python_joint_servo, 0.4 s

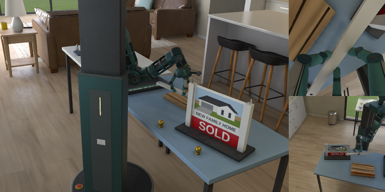R joints 89 13 117 36 -104 140, 155 -366 162, 3 2 -100, -86 51 -1, 46, tips 0 -22 152, 31 18 153, -31 18 153. Torso joints 659. Base. Camera -1541 -537 890, 89 20 -41, 24 -97 3
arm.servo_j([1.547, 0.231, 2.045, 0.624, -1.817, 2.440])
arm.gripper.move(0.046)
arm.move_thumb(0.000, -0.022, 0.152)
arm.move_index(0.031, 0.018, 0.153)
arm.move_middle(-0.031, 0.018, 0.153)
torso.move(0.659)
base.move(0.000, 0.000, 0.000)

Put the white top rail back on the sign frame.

arm.servo_j([1.636, 0.517, 1.842, 0.685, -1.896, 2.463])
arm.gripper.move(0.031)
arm.move_thumb(0.000, -0.011, 0.148)
arm.move_index(0.027, 0.016, 0.153)
arm.move_middle(-0.027, 0.015, 0.152)
